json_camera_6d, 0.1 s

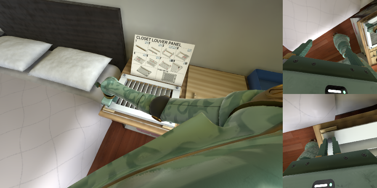R -204 58 759, -25 47 85, 30 -79 53, 16. L -537 34 155, 0 56 83, 88 -39 26, 110. Base. Head -28 56. Camera 1517, 0 -56 -83
{"right": {"position": [-0.204, 0.058, 0.759], "rotation": [-0.919, -0.390, -0.056, 0.303, -0.791, 0.532], "gripper": 0.016}, "left": {"position": [-0.537, 0.034, 0.155], "rotation": [-0.468, -0.732, 0.495, 0.884, -0.388, 0.263], "gripper": 0.110}, "base": [0.000, 0.000, 0.000], "head": [-0.488, 0.978]}

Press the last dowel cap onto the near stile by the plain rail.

{"right": {"position": [-0.205, 0.062, 0.765], "rotation": [-0.919, -0.389, -0.054, 0.303, -0.791, 0.532], "gripper": 0.000}, "left": {"position": [-0.537, 0.033, 0.157], "rotation": [-0.468, -0.731, 0.496, 0.884, -0.387, 0.263], "gripper": 0.110}, "base": [0.000, 0.000, 0.000], "head": [-0.487, 0.978]}
